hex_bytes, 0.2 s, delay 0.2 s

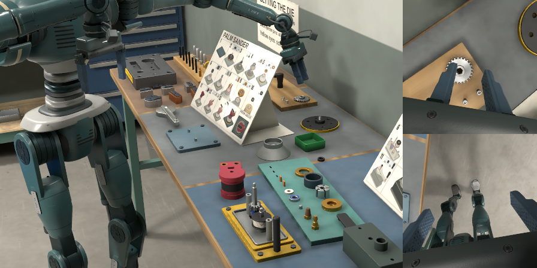R -282 505 1587, 0 100 0, -69 0 -72, 110. L 312 730 2179, 28 94 -18, -50 -2 -87, 37. Base. Camera 832, -2 39 92, 100 6 0

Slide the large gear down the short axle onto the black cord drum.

8008008008008008000007D47CC82F8188007F5AAA800800800
